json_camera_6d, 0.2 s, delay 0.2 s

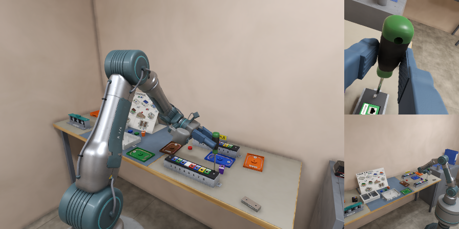R 176 130 816, 77 52 -37, -55 27 -79, 32. Base. Camera 597, 0 -95 -32
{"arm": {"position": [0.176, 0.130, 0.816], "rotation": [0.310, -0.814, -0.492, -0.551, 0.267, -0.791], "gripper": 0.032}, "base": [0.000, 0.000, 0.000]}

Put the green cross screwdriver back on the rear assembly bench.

{"arm": {"position": [0.177, 0.123, 0.812], "rotation": [0.308, -0.814, -0.492, -0.551, 0.269, -0.790], "gripper": 0.000}, "base": [0.000, 0.000, 0.000]}
